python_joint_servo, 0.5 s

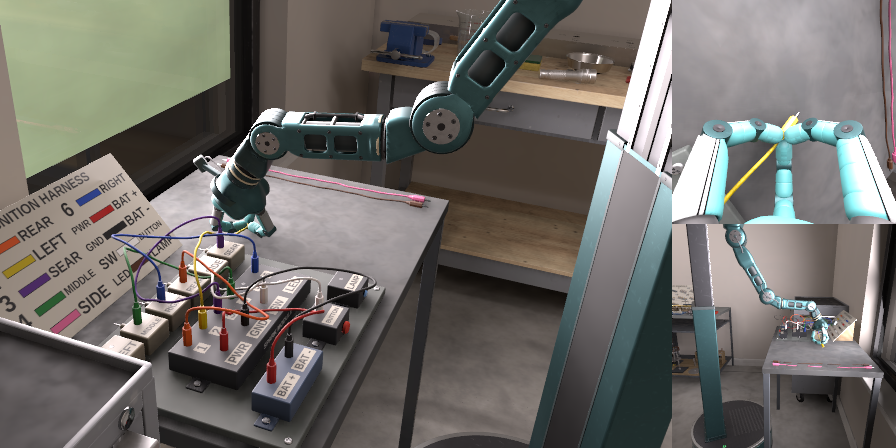R joints 16 22 63 -6 -51 139, 521 -216 815, -11 -50 -86, -94 -23 26, 4, tips 0 -11 135, 9 5 134, -9 5 135. Torso joints 760. Base. Camera 494 888 1397, -11 -88 -46, -99 9 6
arm.servo_j([0.284, 0.381, 1.100, -0.101, -0.885, 2.424])
arm.gripper.move(0.004)
arm.move_thumb(0.000, -0.011, 0.135)
arm.move_index(0.009, 0.005, 0.134)
arm.move_middle(-0.009, 0.005, 0.135)
torso.move(0.760)
base.move(0.000, 0.000, 0.000)

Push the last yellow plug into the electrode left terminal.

arm.servo_j([0.284, 0.361, 1.283, -0.091, -1.048, 2.405])
arm.gripper.move(0.000)
arm.move_thumb(0.000, -0.005, 0.133)
arm.move_index(0.003, 0.002, 0.131)
arm.move_middle(-0.003, 0.001, 0.131)
